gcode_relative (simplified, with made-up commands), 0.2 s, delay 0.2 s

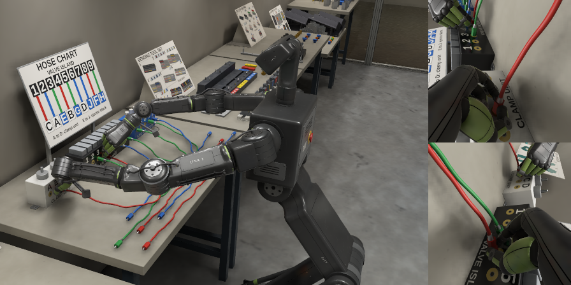R 689 41 902, 56 3 -83, 0 100 4, 0, tips 23 39 123, 16 60 125, 6 45 63, -10 43 56, -22 42 51. L 698 334 889, 62 1 -78, -1 100 1, 1, tips 21 -36 106, 19 -59 108, 6 -46 62, -11 -43 55, -22 -41 51. Base. Camera -300 1544 1804, 31 -85 -43, -93 -36 5

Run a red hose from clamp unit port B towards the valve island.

T1 G91 G1 X-0.2 Y0.0 Z0.4
T2 G91 G1 X-2.4 Y-0.5 Z-0.6 A0.0 B0.0 C0.0 S0.0
M100 (base) 0.4 0.0 0.0
